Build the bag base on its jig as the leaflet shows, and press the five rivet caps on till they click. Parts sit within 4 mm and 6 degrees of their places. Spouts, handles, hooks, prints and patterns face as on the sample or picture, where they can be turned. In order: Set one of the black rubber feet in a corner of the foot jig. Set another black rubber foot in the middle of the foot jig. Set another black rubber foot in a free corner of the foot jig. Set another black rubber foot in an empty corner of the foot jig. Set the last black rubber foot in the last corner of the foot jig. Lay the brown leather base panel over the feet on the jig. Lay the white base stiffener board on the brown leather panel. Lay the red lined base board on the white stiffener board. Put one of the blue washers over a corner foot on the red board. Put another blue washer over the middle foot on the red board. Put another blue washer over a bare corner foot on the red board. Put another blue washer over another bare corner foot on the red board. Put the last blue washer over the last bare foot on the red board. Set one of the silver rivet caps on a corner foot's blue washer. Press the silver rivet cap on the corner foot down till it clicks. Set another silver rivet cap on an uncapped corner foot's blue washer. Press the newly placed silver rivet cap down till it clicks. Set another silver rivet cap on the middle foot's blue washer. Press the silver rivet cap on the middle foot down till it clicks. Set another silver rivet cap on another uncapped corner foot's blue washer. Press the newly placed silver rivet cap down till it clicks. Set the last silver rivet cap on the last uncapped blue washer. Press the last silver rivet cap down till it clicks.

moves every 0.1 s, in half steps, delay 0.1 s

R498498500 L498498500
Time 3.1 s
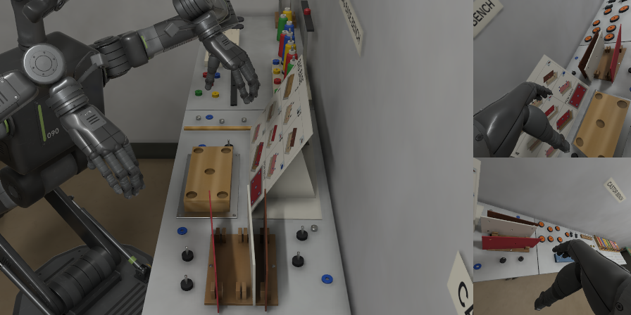C535 R437639443500600500582500443096t515488623i521606624m504606625r487607622l472604602e354622419 L488647533500600500418500557096t515512623i521394624m504394625r487393622l472396602e480630618

hold
R501500504502500500500
R504504509507500496500
R510510516513498495500
R513514522517498494500
R517518529523498493500e502510498
R520518536529500492500e502510498
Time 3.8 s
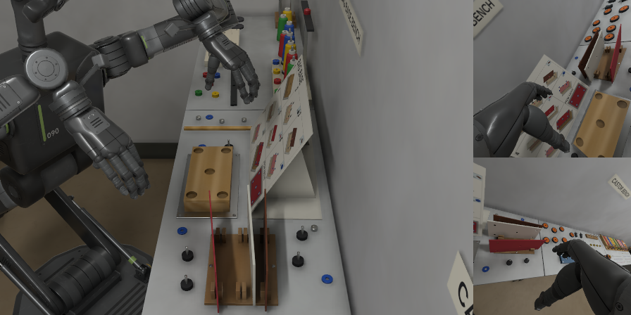C535 R439641446502600508582502443096t515488623i521606624m504606625r487607622l472604602e354624418 L488647533500600500418500557096t515512623i521394624m504394625r487393622l472396602e480630618

R524520542535500490500e501516496
R525522550543502490500e503522493
R526520554549502489500e501526494
R527516557555504490500e501528494
R528510561561506490500e498532492
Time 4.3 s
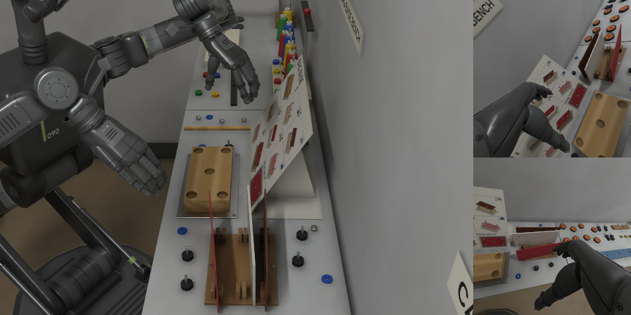C535 R447647460511589543583516446096t515488623i521606624m504606625r487607622l472604602e355629417 L488647533500600500418500557096t515512623i521394624m504394625r487393622l472396602e480630618

R528504563566510492500e498534492
R528498559572514494500e501536494
R529488555579516497500e499536494
R529482547586520499500e499544494
R530474534590524500500e497546495
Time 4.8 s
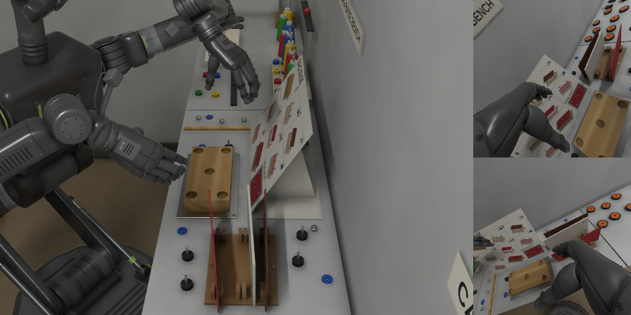C535 R455645476523546586579543456096t515488623i521606624m504606625r487607622l472604602e355638415 L488647533500600500418500557096t515512623i521394624m504394625r487393622l472396602e480630618

R533470517595526503500e493544495
R534468498600530506500e493544497
R538470477603532512500e491544498
R538474457607534513500e489546498
R537476436612536514500
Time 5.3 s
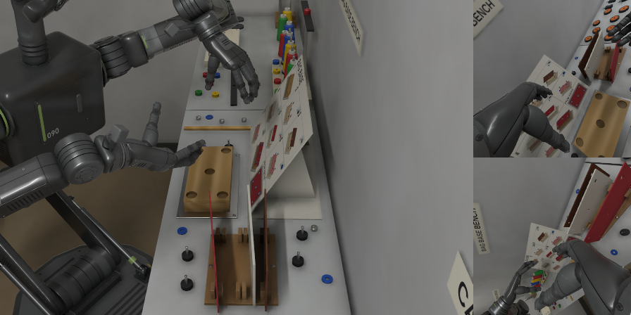C535 R464636478543478588569571484096t515488623i521606624m504606625r487607622l472604602e354647415 L488647533500600500418500557096t515512623i521394624m504394625r487393622l472396602e480630618

R534474423614536514500
R531460417617534511500
R526440424618528506500
R518428441609520502500e528518506
R514428454601514502500e537514508
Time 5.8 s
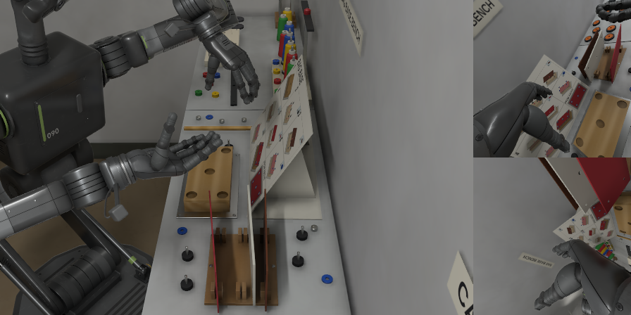C535 R474625457565426517564565540096t515488623i521606624m504606625r487607622l472604602e354656415 L488647533500600500418500557096t515512623i521394624m504394625r487393622l472396602e480630618

R512442462598510507500e541508509
R508456474595506512500e541504509
R506476482588504517500e539504510
R503490487585502522500e537504510
R498498490579500525500e533502511
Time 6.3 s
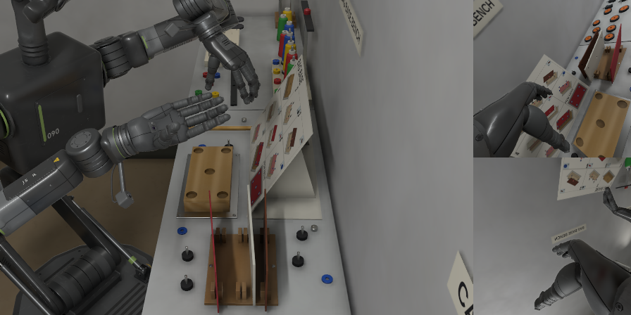C535 R478613445570451448566517573096t515488623i521606624m504606625r487607622l472604602e365658418 L488647533500600500418500557096t515512623i521394624m504394625r487393622l472396602e480630618

R487494489573498525500e525502509
R476484483566498522500e516500507
R469480478562496521500e511500504
R470492478567496524500e509498502
R480526486580498536500e513492503
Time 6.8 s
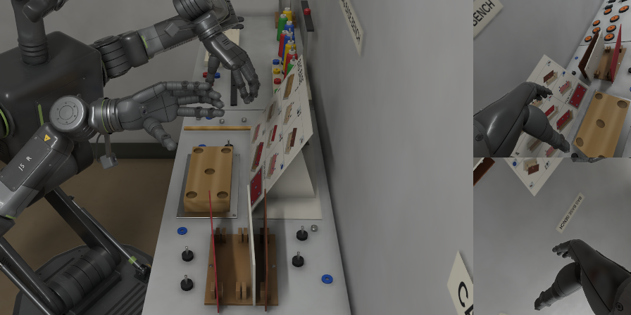C535 R474613441576498435565487575096t515488623i521606624m504606625r487607622l472604602e368658419 L488647533500600500418500557096t515512623i521394624m504394625r487393622l472396602e480630618

R492560502588504544500e517484504
R499578515585510549500e522482505
R500582520576516549500e522482505
R496574519565520545500e520482506
R490566521556524541500e518482506
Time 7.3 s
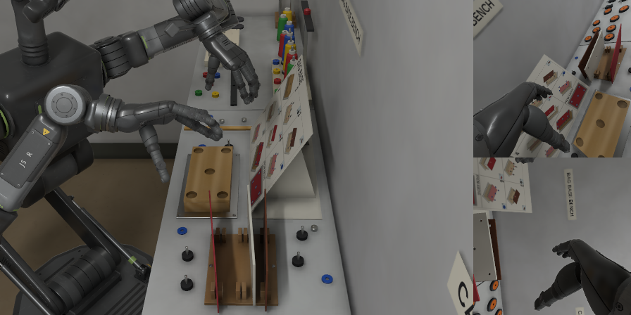C535 R472630442560566455578465553096t515488623i521606624m504606625r487607622l472604602e373654420 L488647533500600500418500557096t515512623i521394624m504394625r487393622l472396602e480631618

R485556518549526538500e516482507
R484548518543526536500e516484507
R483542516538526533500e516486507
R483536514531524530500e513486505
R484528512526522527500e511486506
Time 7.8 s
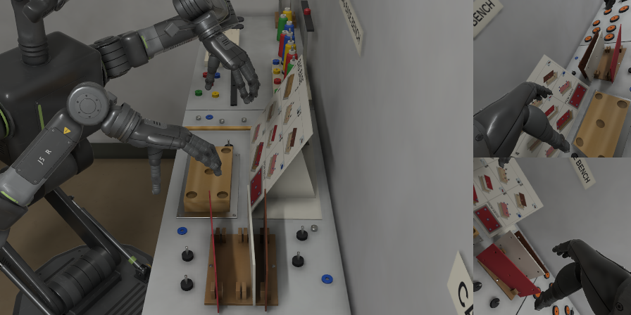C535 R467647448523596482596480517096t515488623i521606624m504606625r487607622l472604602e377650422 L488647533500600500418500557096t515512623i521394624m504394625r487393622l472396602e480630618

R484522510522520524500e511488506
R486516509519518520500e509490504
R487514507516516517500
R491510504511514512500
R491504504506508507500
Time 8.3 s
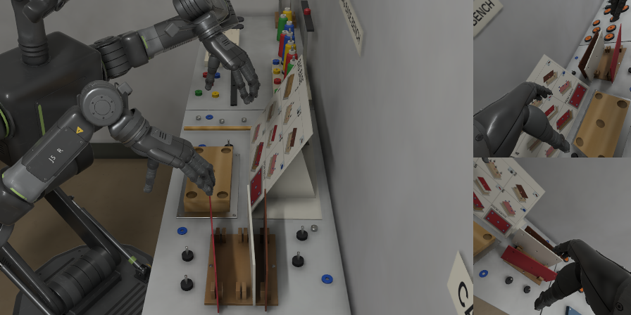C535 R464653450504600497600496500096t515488623i521606624m504606625r487607622l472604602e379648422 L488647533500600500418500557096t515512623i521394624m504394625r487393622l472396602e480630618

R493502504503504503500
hold
hold
R498498498500500500500
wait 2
R498496500
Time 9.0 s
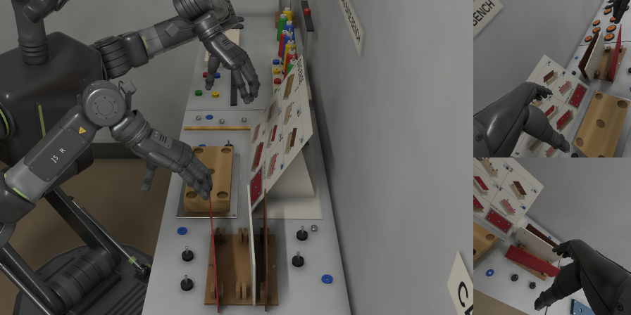C535 R463654451500600500600500496096t515488623i521606624m504606625r487607622l472604602e379648423 L488647533500600500418500557096t515512623i521394624m504394625r487393622l472396602e480630618

hold
R496494501
hold
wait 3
R495498497 L497498497 B500500501
R492498493500502500500 L496498493500502500500 B500501503
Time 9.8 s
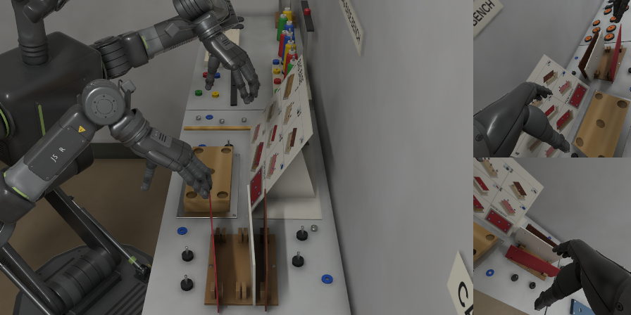C535 R463653451500600500600500496096t515488623i521606624m504606625r487607622l472604602e379648423 L488647533500600500418500557096t515512623i521394624m504394625r487393622l472396602e480630618

R488498490 L493498489 B500501505
R487498489500502500500 L493498487500502500500 B500502506
R484496485500504500500 L494496483500504500500 B500502508
R482498482500504500500 L493498477 B500503509
R479498478500504500500 L492498475500504500500 B499503510
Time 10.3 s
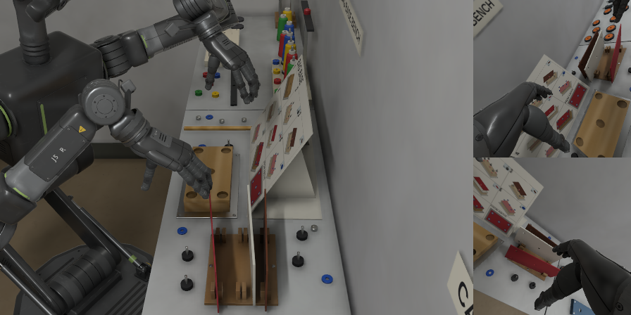C535 R463653451500600500600500496096t515488623i521606624m504606625r487607622l472604602e380648422 L488647533499600500418499557096t515512623i521394624m504394625r487393622l472396602e480630618

R476498477500506500500 L490498472500506498500 B499503512
R472498475500506500500 L489496470500506498500 B500503514
R471498472500506500500 L488498466500506500500 B500504514
R470500468500506500500 L489500461500506500500 B499505515
R468498466500508500500 L489498459500508500500 B499505517
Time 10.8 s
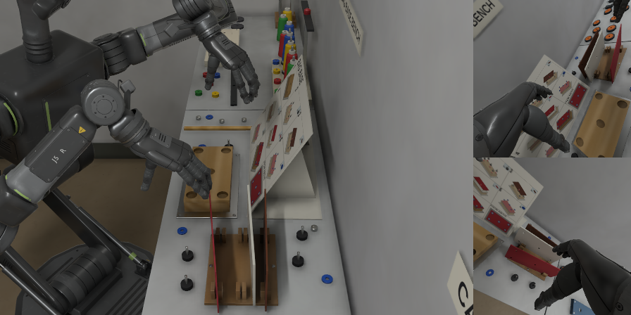C535 R463653451500600500600500496096t515488623i521606624m504606625r487607622l472604602e381649422 L488647532500600500418500557096t515512623i521394624m504394625r487393622l472396602e480628619

R464496465500508500500e460498484 L487496458500508500500 B500505519
R463496463500508500500 L486498456500508500500 B500505519
R462498459500508500500 L487500452500508500500 B499505520
R460500460500510500500 L487498450498510500500 B499506520
R458498460500510500500 L485496450498510500500e507488459 B499506521
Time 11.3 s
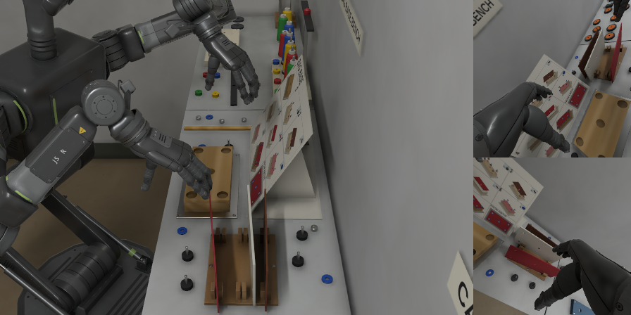C535 R462653451500600500600500496096t515488623i521606624m504606625r487607622l472604602e381650422 L488647532499600500418499557096t515512623i521394624m504394625r487393622l472396602e479627620

R458496458500510500500 L484498448500510498500 B499506522
R457496456500510500500 L484498448500510498500 B500506523
R455498453500510500500 L484498446500510500500 B500507523
R457500454500510502500 L486498446498510500500 B499507524
R455498455498510502500 L485498444498510500500 B499506524
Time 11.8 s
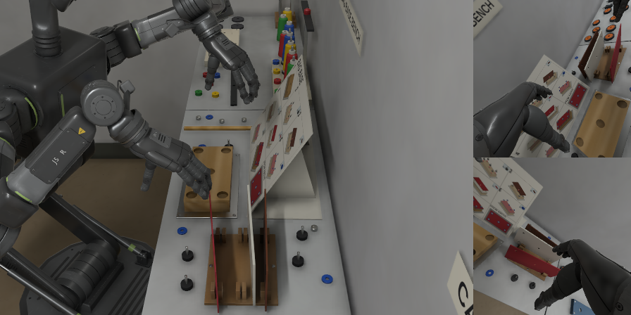C535 R462653451500600501600500496096t515488623i521606624m504606625r487607622l472604602e381650422 L488647532500600501418499557096t515512623i521394624m504394625r487393622l472396602e477624621

R453494455498510500500 L483496444500510500500 B499506524
R452498451500510500500 L483498442500510500500 B499507524
R453498453500510500500 L483498444500510500500 B499507524
R456496457500510500500 L484498446498512498500 B499507524
R456496457500512500500 L484498446498512498500e502490452 B500506524
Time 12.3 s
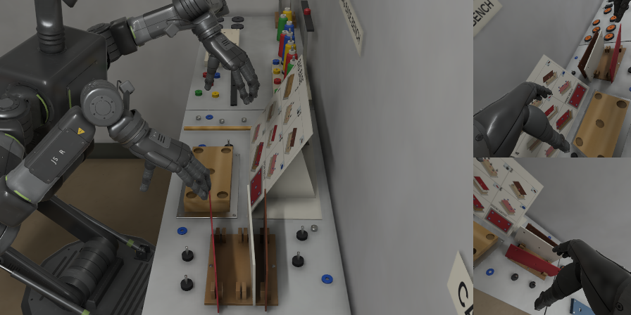C535 R462653451500600500600500496096t515488623i521606624m504606625r487607622l472604602e380650424 L487647532500600500418500557096t515512623i521394624m504394625r487393622l472396602e474623622

R456498457500512500500 L484498448500510500500 B500506523
R457498454498510500500 L486498446500510500500 B499506523
R457498456500508500500 L484498448500510500500 B499507523
R458496460500508500500 L485498452498510498500 B499506522
R461496462500510500500 L486498454498508498500 B499506521
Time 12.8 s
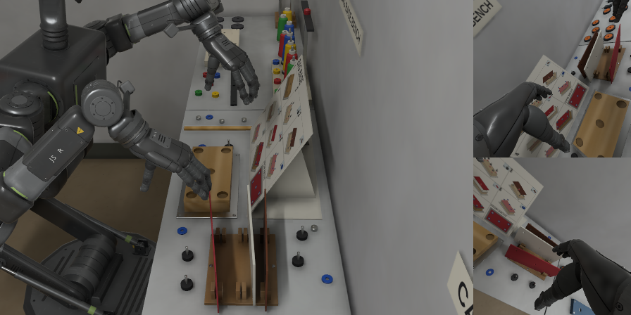C535 R462653451500600500600500496096t515488623i521606624m504606625r487607622l472604602e378649426 L487647532500600500418500558096t515512623i521394624m504394625r487393622l472396602e470622623

R461498462500510500500 L488498454500508500500 B499506520
R463496463500508500500 L486496456500508500500 B500505519
R466496467498508500500 L487498460500508500500 B500504518
R468498466498508500500 L489498459500508500500 B500505517
R469498470500508500500 L490498463500508500500 B499505516
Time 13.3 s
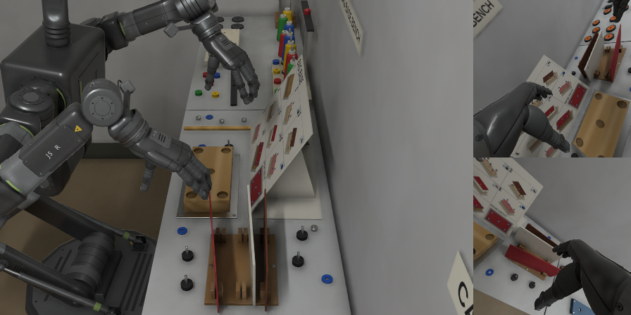C535 R462653450500600500600500496096t515488623i521606624m504606625r487607622l472604602e376646429 L488647532500600501418499557096t515512623i521394624m504394625r487393622l472396602e467621623

R470496476500506500500 L489496470498506500500e498494472 B499504515
R472496477500506500500 L490498472498506498500e496490474 B500503513
R476498477500506500500 L492498471e498498474 B500503512
R481498478 L492498475500504500500e499498476 B500503511
R482498484500504500500 L492498481500504500500 B500503510
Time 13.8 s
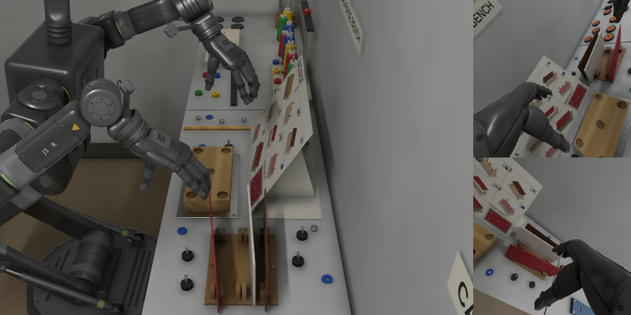C535 R462653450500600500600500495096t515488623i521606624m504606625r487607622l472604602e373643432 L488647532500600500418500557096t515512623i521394624m504394625r487393622l472396602e463620623

R483496487 L493498485500504500500 B500502508
R488494490500502500500 L495496487 B499502506
R490496492500502500500 L495498489500502500500 B499502504
R491498496 L494498493 B500501503
hold
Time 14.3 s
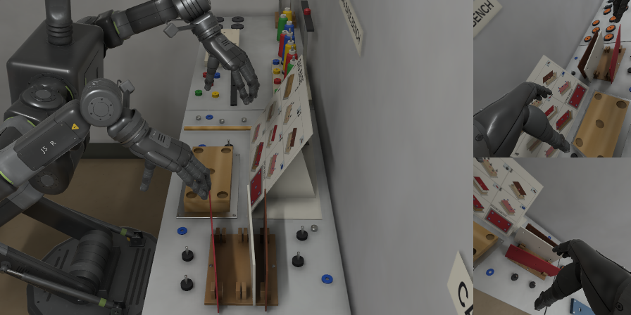C535 R462653451500600500600500496096t515488623i521606624m504606625r487607622l472604602e371642434 L487647532500600500418499557096t515512623i521394624m504394625r487393622l472396602e461620623

R498498500
hold
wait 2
Rm500498500
Ri498500500m500481499r500489501l500498501
Ri496500500m500456485r500458494l502476507
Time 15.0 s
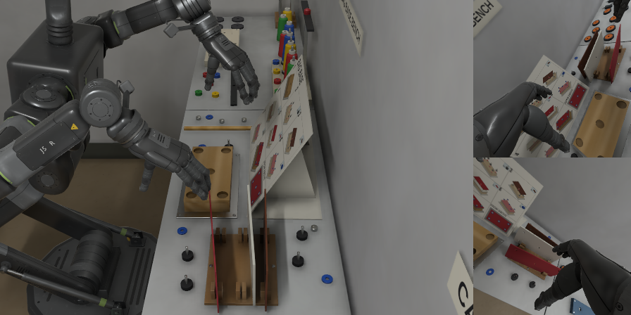C535 R462653450500600500600500496096t515488623i521606624m504606625r487607622l472604602e371642434 L487647532500600500418499557096t515512623i521394624m504394625r487393622l472396602e462620623

Ri495500500m502445462r502437467l506446496
Rm502460457r503450448l507439468
Ri498500500m502483470l505462455
Rl501489465
Rm500499494l500500486
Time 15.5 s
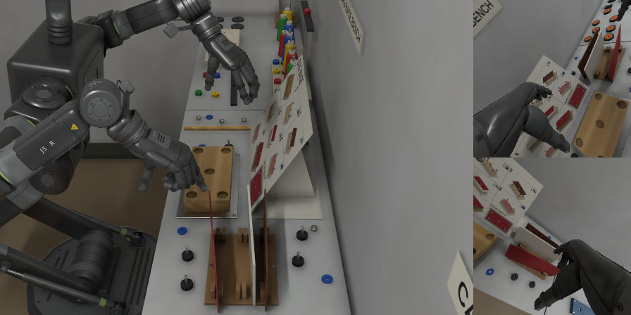C535 R462653450500600500600500496072t515488623i516604624m506544582r490540575l479538576e371642434 L487647532500600500418499557096t515512623i521394624m504394625r487393622l472396602e462620623

Ri500499500m500500495r500501495l500502494
R503494503t500506501i500494501 L497494507
R509486504t500511501i500489501 L497486515
R531490510500494500500t500512501i500486498 L495488542500496500500
R561502517500484498500t500510499i500486492 L492500574500490500500
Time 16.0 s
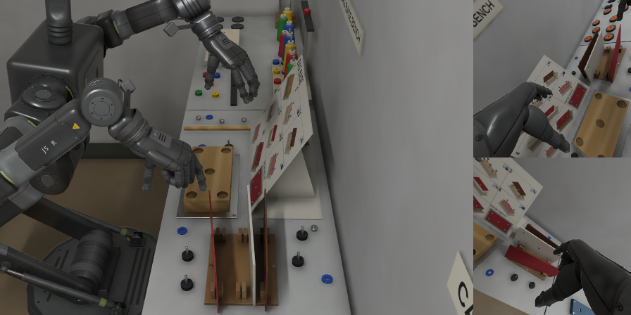C535 R463652451500600500600500496062t515494624i515598625m506544574r490540566l478539560e373642433 L487646533500600500418500557096t515512623i521394624m504394625r487393622l472396602e461620624

R585520522500470498500t500511493i500486484 L490514603500482500500
R598528525501454496500t500513486i501489486 L490524619500474500500e491510598
R595532524501444496500t500511484i501490491 L487530626500468500500e484510602
R589532523503440493500t501509489i501490498 L486532628500464500500e477512599
R587530522503440493500t501511495i501490500 L486532628500462500500e472514594
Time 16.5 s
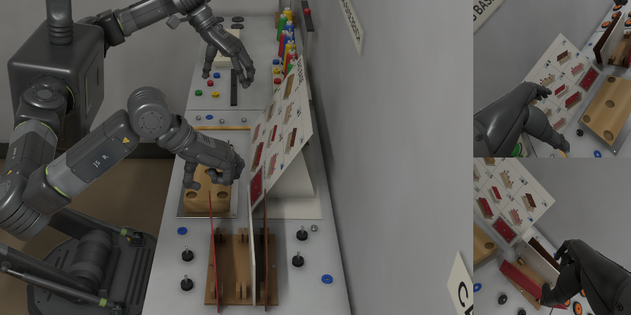C535 R484657455501600502597498526031t516514612i516576608m506544574r490540566l479539560e396650434 L486650557500600500409500542096t515512623i521394624m504394625r487393622l472396602e460622645

R588530519501442494500t501510498i500495500 L486530628500462500500
R594540524501444494500t501509499i500497499 L488532630500464502500
R598548527501450494500t500501499i501495498m500500499r500500499l500500499 L489532627500466502500
R597564532499466496500t500496500i501497500m501500500 L487530618502474502500
R587578534499484496500t501500500m500500501e571512554 L488524603502484500500e446522578
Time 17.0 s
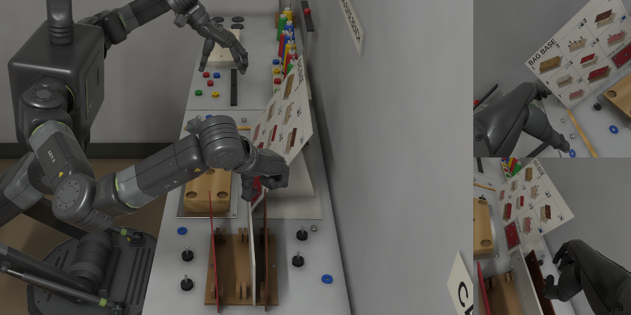C535 R508667461504600506572493569013t517527606i517566607m506543574r490540566l478540560e423656445 L483659589500600499401500512096t515512623i521394624m504394625r487393622l472396602e451628670

R571592533t501503500m500500501l501500500 L490516574
R556598533t500504500r500500501 L492510545500498500500
R546598531i500498499 L495506522
R536584525t500507498i501492497m500500497r500500498l500500499 L500500508
R524558517t500502500i499500500m500500499r499500500l500499500
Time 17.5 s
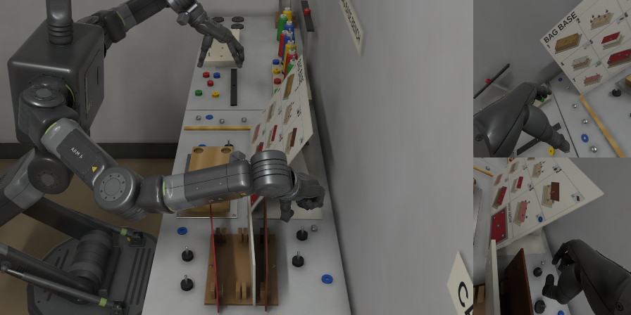C535 R526690470505600506567492574011t517527606i518564608m506543575r490540566l479540559e436663457 L481663606500600500400500504096t515512623i521394624m504394625r487393622l472396602e441632684

R513532511
R504512507m500500502r500500501l500500501
Rm500500501
R498498500
hold
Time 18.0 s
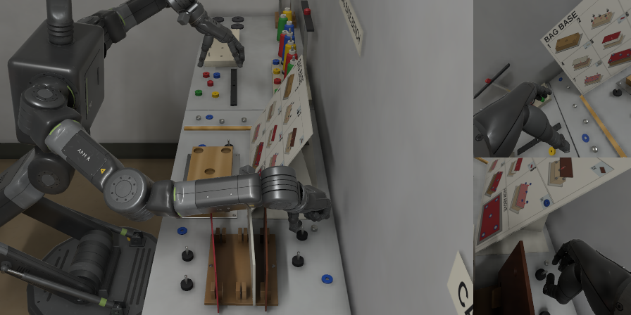C535 R530700472505600506567492574009t517530606i518564608m506543574r490540566l479539560e438666460 L481663607500600500400500504096t515512623i521394624m504394625r487393622l472396602e441632684

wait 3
R498496502 L497498503
L497496503
hold
R497498503
hold
hold
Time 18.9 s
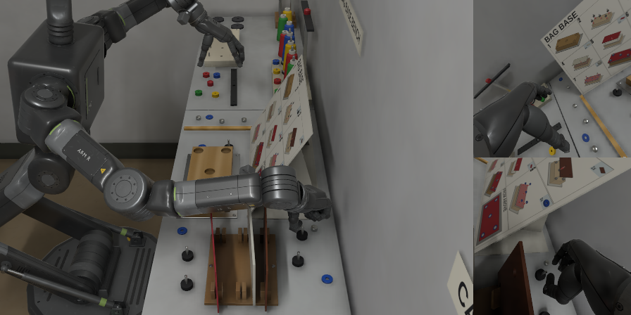C535 R530699472506600506567492574009t517530606i518564608m506543574r490540566l479539560e438666460 L481663607500600500400500504096t515512623i521394624m504394625r487393622l472396602e441632684

R498512500
R498526498
R498534498
R498530500
R498518502
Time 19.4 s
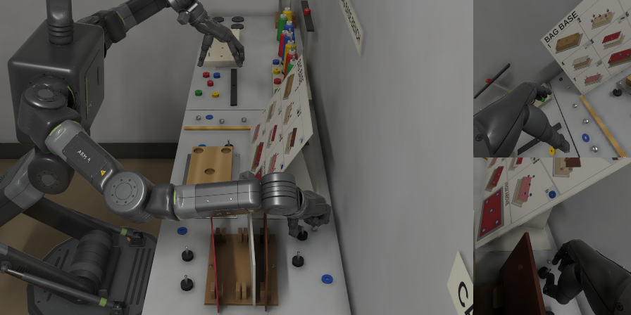C535 R530704472505600506567492574009t517530606i518564608m506543574r490540566l479539560e438668461 L481663607500600500400500504096t515512623i521394624m504394625r487393622l472396602e441632684

hold
hold
hold
R498498500t500505500i500495500
hold
Ri501495500
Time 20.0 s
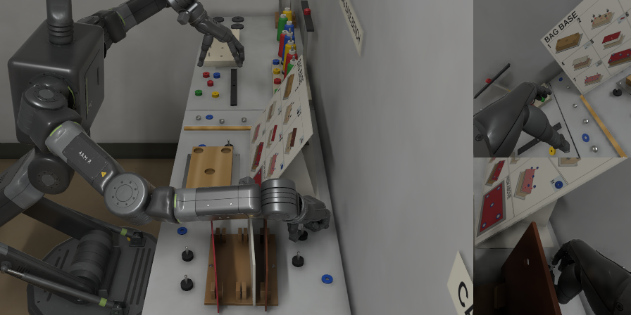C535 R530707472505600506567492574004t517533606i518561608m506543574r490540566l479539560e438669461 L481663607500600500400500504096t515512623i521394624m504394625r487393622l472396602e441632684

Rt500502500i501495500
Ri501495500
Rt500502500i500495500
Rt500503500i500495500
Rt500503500i500498500
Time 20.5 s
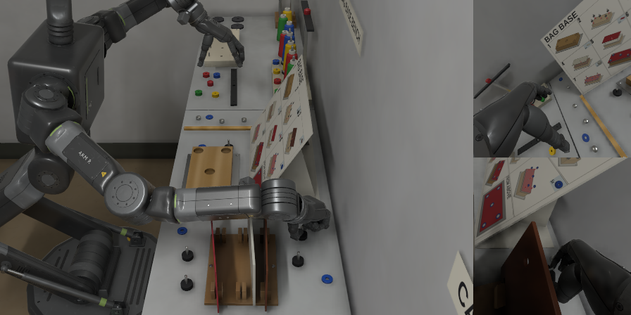C535 R530707472506600506567492574000t517536607i519554608m506543574r490540566l479539560e438669461 L481663607500600500400500504096t515512623i521394624m504394625r487393622l472396602e441632684

Rt500500499i500498499
Rt501502497i501496497m500500498r500500498l500500498
Rt501504497i501494496m500500497r500500497
Rt501505497m500500497r500500497l501500497
R498492500t500506498m500500497r500500497
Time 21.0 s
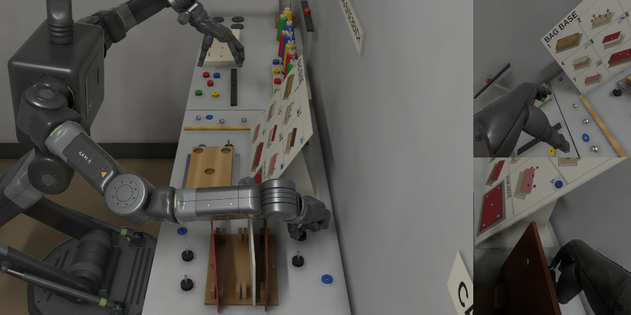C535 R530707472505600506567492574000t518536606i519552607m506543572r490540564l478539558e438669461 L481663607500600500400500504096t515512623i521394624m504394625r487393622l472396602e441632684

R496482501i501495498m500500497r500500497l501501498
R491460496m500500497r500500497l501501498
R483436489m500500497r500500497l500500498
R473410481500502500500t501505498m500500497l500500498e484464473
R464392475500504500500t501503499i500497499m500500497r500501497l500500498e478456466
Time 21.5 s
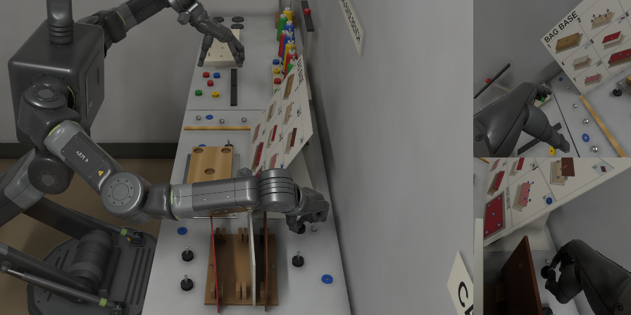C535 R528698470506600506567492574000t517537606i519552608m507543567r490540560l479540554e437667459 L481663607500600500400500504096t515512623i521394624m504394625r487393622l472396602e441632684

R454382479500506500500t501502499i500498499m500501498r500501499l500501499
R449382491500506500500m500501500r499502500
R444404523500506502500i501497498
R441438566500506502500t501503498
R443476601500506502500t501504498i501496497r500501499
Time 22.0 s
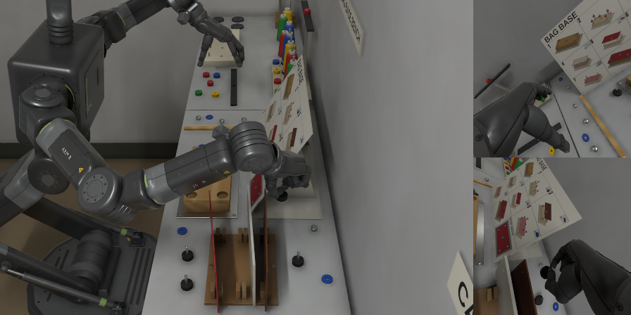C535 R514671472506600505571492570000t518536606i519553608m507544565r490542559l478541553e428658449 L481663607500600500400500504096t515512623i521394624m504394625r487393622l472396602e441632684

R448504616500508500500m500500498r500501498l500500499
R451518620500508500500t500505498i500495497l500501498e481514490
R454524623500508500500t501506497i501495497
R453522621500508502500r500500499
R453522621502508502500i501494497m500501499
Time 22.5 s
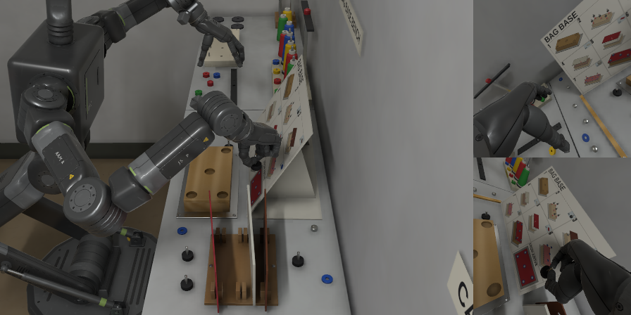C535 R504674499506600504576493565000t518536606i519552607m507544564r490543557l478542551e423662447 L481663607500600500400500504096t515512623i521394624m504394625r487393622l472396602e441632684

R454522623502508500500
R456522623502506500500
R455522619500506500500
R455526619500506502500
R457532612
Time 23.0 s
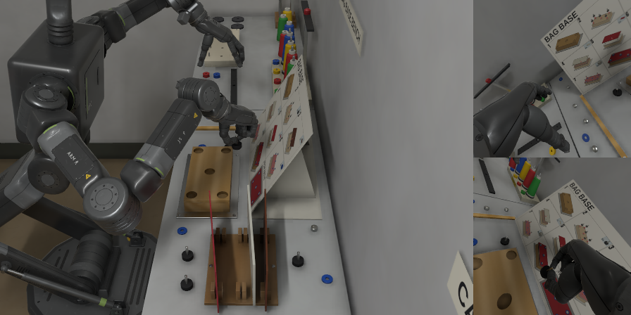C535 R491681533506600504580493560000t518536606i519552608m507545563r490543556l478542551e432668455 L481663607500600500400500504096t515512623i521394624m504394625r487393622l472396602e441632684

R463542599
R471548570t500505498i501495498r500501499
R484546536t500503499i501497499r500501500
R492534512i500498499m500499502r500500501l501499501
Rm500499503r500499502l501499502
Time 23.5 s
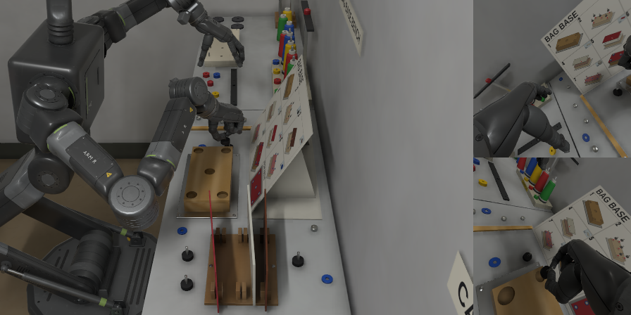C535 R486692548505600504580493559000t517536606i519552608m507545563r490543556l478542551e437674463 L481663607500600500400500504096t515512623i521394624m504394625r487393622l472396602e441632684

Rr500499502
R500498498i501497498m500500502r500499502
hold
hold
R498498498500502498500
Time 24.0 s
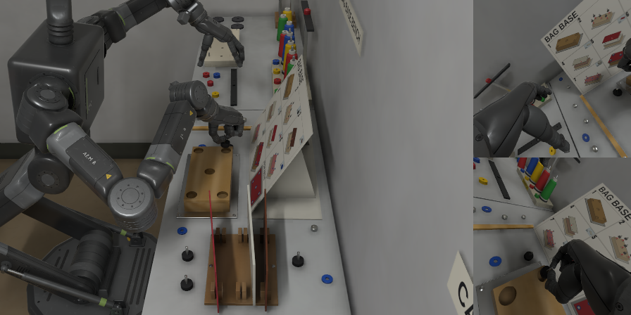C535 R486693548505600504580493559000t517536606i519553608m507544566r490542559l479541553e437675463 L481663607500600500400500504096t515512623i521394624m504394625r487393622l472396602e441632684

R498502498e499496496
R499512496
R501516496
R499518496
R498514498
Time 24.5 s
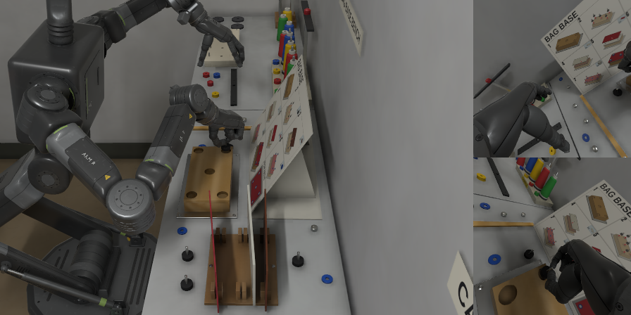C535 R486696547506600504581493559000t517536606i519553608m507544566r490542559l479541553e436676462 L481663607500600500400500504096t515512623i521394624m504394625r487393622l472396602e441632684

R498512500
R498510500
hold
hold
hold
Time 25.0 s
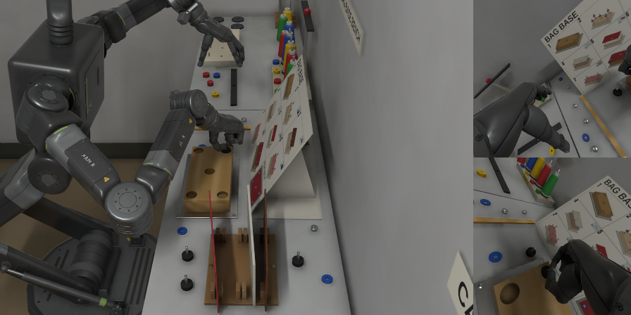C535 R486698547506600504581493559000t517536606i519553608m507544566r490542559l479541553e435677461 L481663607500600500400500504096t515512623i521394624m504394625r487393622l472396602e441632684

hold
hold
R500498498
hold
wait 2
R498500500t500501499i500498499
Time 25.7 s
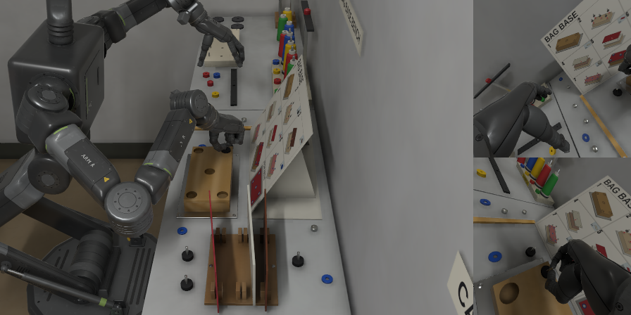C535 R486698547506600504581493559000t517536606i519553608m507544566r490542559l479541553e435677461 L481663607500600500400500504096t515512623i521394624m504394625r487393622l472396602e441632684

Rt500500501i500499500
Rt500499500i500501500
R498496498t500498500i500502500
R498488498t500498500i500503500
R497476495t500497500i500503500
